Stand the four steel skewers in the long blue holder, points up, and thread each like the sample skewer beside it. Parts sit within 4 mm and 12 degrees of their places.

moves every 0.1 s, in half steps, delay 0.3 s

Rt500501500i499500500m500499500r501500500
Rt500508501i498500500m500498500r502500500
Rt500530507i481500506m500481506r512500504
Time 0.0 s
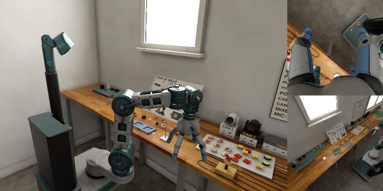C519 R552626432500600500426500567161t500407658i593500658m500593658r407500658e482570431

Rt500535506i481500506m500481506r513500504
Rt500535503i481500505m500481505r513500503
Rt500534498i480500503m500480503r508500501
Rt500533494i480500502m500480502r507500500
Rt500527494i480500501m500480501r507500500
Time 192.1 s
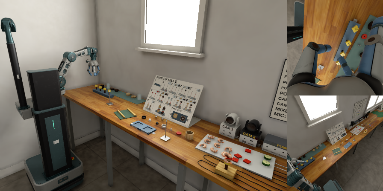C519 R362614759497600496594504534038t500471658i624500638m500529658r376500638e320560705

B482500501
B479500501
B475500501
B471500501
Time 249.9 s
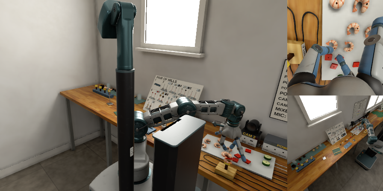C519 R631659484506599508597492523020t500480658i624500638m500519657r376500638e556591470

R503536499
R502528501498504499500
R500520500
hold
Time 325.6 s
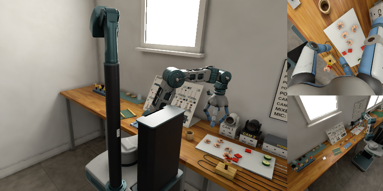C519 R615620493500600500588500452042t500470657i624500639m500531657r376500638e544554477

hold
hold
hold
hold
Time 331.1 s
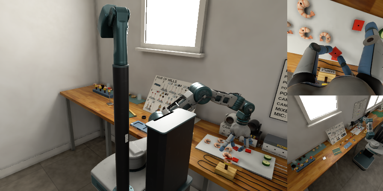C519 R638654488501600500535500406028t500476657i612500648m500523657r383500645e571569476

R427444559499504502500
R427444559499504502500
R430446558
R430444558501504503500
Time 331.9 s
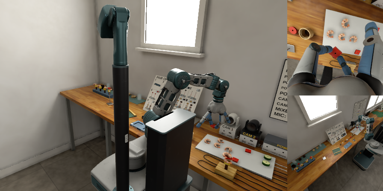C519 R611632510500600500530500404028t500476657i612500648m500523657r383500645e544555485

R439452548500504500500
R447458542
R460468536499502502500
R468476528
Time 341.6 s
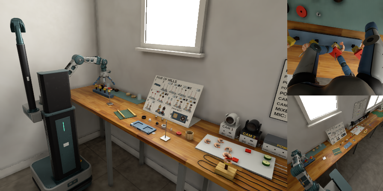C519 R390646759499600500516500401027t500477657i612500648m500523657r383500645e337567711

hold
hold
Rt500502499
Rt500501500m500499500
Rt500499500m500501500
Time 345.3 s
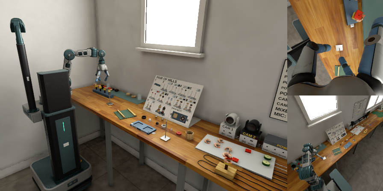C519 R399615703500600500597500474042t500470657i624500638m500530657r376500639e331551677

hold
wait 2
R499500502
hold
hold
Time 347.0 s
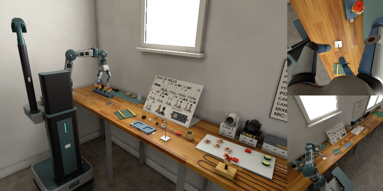C519 R406615695500600500596500474042t500470657i624500638m500530657r376500639e339551669

B458500500
B454500500
B451500500
B447500500
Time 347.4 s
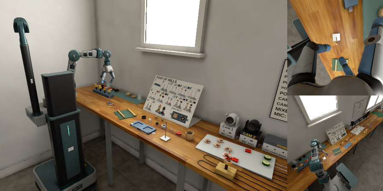C519 R420615682500600500596500474042t500470657i624500638m500530657r376500639e351551658

B444500500
B441500500
B438500500
B436500500
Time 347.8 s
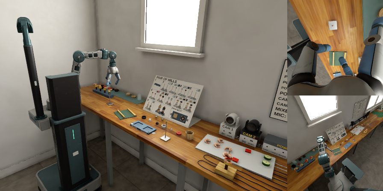C519 R437615666500600500596500474042t500470657i624500638m500530657r376500639e367551642

B434500500
B432500500
B430500500
B428500499
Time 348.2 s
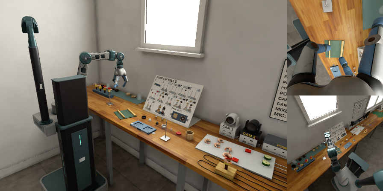C519 R455615649500600500596500474042t500470657i624500638m500530657r376500639e387551623

B427500499
B426500500
B425500500
B425500500
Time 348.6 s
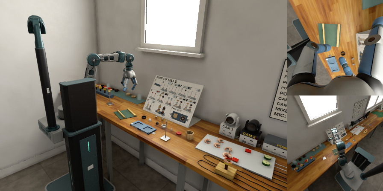C519 R477615627500600500596500473042t500470657i624500638m500530657r376500639e410551601

B425500500
B425500500
B425500500
B425500500
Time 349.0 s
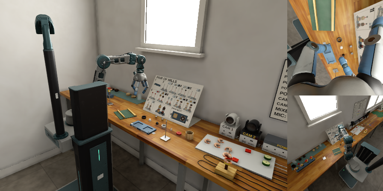C519 R501615604500600500596500473042t500470657i624500638m500530657r376500639e434551579

B426500500
B428500500
B429500500
B431500500
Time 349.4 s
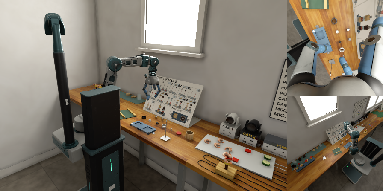C519 R525615582500600500596500473042t500470657i624500638m500530657r376500639e457551556

B433500500
B435500500
B437500500
B440500500
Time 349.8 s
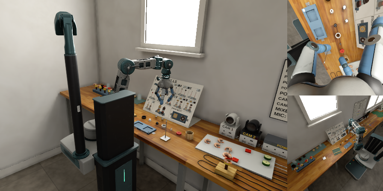C519 R546615561500600500596500473042t500470657i624500638m500530657r376500639e479551535

B443500500
B446500499
B449500499
B453500500
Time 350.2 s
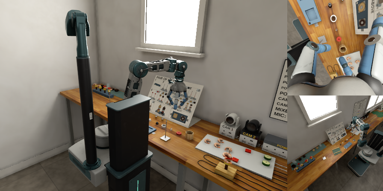C519 R568615540500600500596500473042t500470657i624500638m500530657r376500639e498551517

B456500500
B460500500
B464500500
B468500500
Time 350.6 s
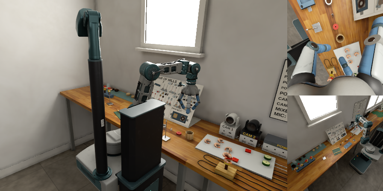C519 R582615526500600500596500473042t500470657i624500638m500530657r376500639e513551502

B472500500
B476500500
B481500500
B485500500
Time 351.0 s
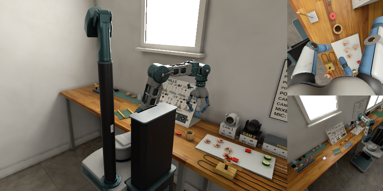C519 R591615517500600500596500473042t500470657i624500638m500530657r376500639e523551492

B490500500
B494500500
hold
hold
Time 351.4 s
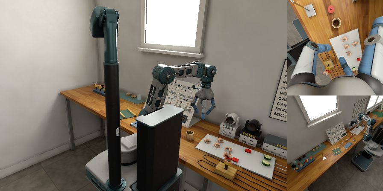C519 R596615512500600500596500473042t500470657i624500638m500530657r376500639e528551487

hold
R509510490500492500500
R522524477500482500500
R536538465500472500500
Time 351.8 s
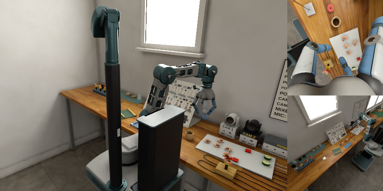C519 R596615512500600500596500473042t500470657i624500638m500530657r376500639e529551487

R543548457500466500500
R548554452500462500500
R551554451500462500500
R551554451500462500500
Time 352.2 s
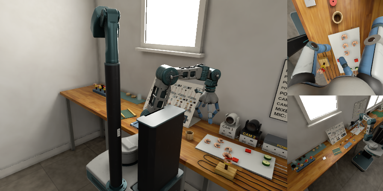C519 R603622506500600500600500491042t500470657i624500638m500530657r376500639e534552485

R551554451501460498500
R549554450501460498500
R549554450501462498500
R550554453501462498500
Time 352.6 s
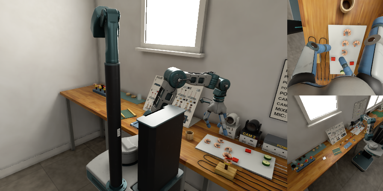C519 R613634496500600500598500520042t500470657i624500638m500530657r376500639e544555480

R550554453500460500500
R549552450500460500500
R549552450501462498500
R545550456501466498500
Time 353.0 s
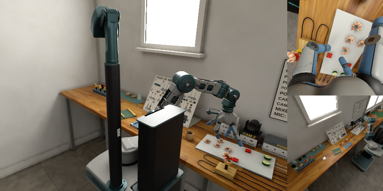C519 R624645486499600500588500547042t500470657i624500638m500530657r376500639e556560476

R542546461499468497500
R533536468499474497500
R525528474501480498500
R518518483501486498500
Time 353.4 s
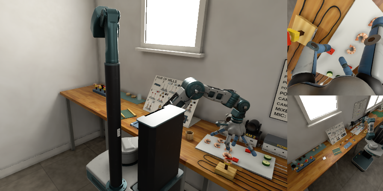C519 R634655476499600500573500568042t500470657i624500638m500530657r376500639e566567470

R512512489500492500500
R506506495500496500500
hold
hold
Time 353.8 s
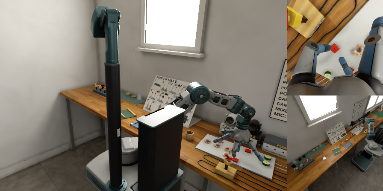C519 R638660472500600500565500576042t500470657i624500638m500530657r376500639e570570468

hold
hold
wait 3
R501498498
hold
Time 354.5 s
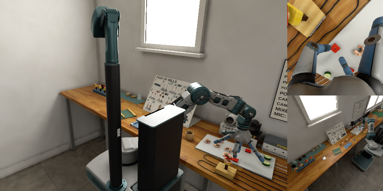C519 R638660472500600500565500576042t500470657i624500638m500530657r376500639e570570468

hold
hold
R500518500
R500534500498500499500
R502542501
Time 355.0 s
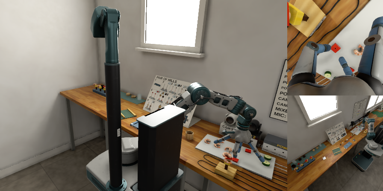C519 R638660472500600500565500576042t500470657i624500638m500530657r376500639e570570468

R501536503
R500528500
R500518500
R500510500
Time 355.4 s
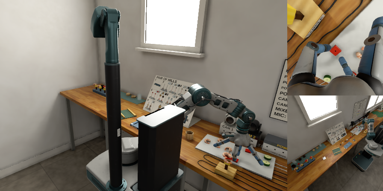C519 R638667472500600500565500576042t500470657i624500638m500530657r376500639e572573468

hold
hold
hold
hold
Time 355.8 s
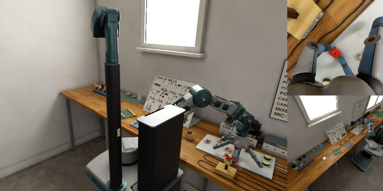C519 R638670472500600500565500576042t500470657i624500638m500530657r376500639e573574468

Rt500505500m500496500
hold
Rt500505500
Rt500499500m500496501
Rm500496501
Rt500503499m500499499
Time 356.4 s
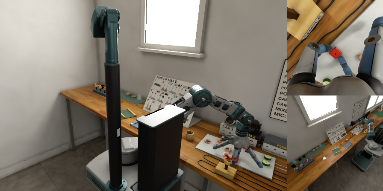C519 R638670472500600500565500576035t500473658i624500638m500527657r376500639e573574468

Rt500506498i498500502m500497498r502500502
Ri496500504r504500503
Ri495500504r505500504
Rt500502500i496500504r505500504
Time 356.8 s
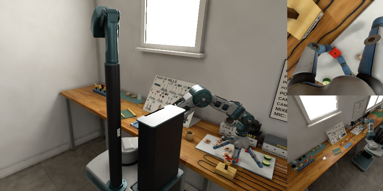C519 R638670472500600500565500576029t500476657i623500639m500524656r377500639e573574468

Ri496500503r507500505
Ri495500504r506500505
Ri497500503r505500504
R500496500i496500503m500498499r503500502
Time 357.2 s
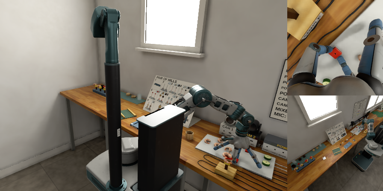C519 R638670472500600500565500576028t500476657i619500643m500524656r383500644e573574468

R499478502i498500501
R496458505i500500499r501500501
R485436522500498500500i499500501
R470426543502494501500i498500502e461460511
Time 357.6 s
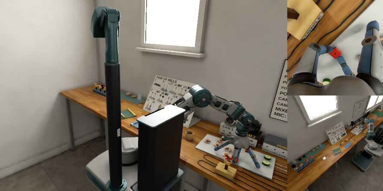C519 R638667472500600500565500576028t500476657i614500647m500524656r388500648e573573468

R455430563500492500500
R446440571500492500500i501500499r498500498
R442446578499490502500i504500497
R441446580499490502500r499500499
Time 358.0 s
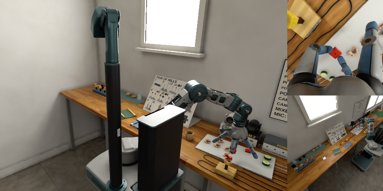C519 R631653482501600500562500579028t500476657i612500648m500524656r388500648e565566471

R442446578499490502500r502500501
R443444581500490500500
R443446581499490502500
R442446578501490503500
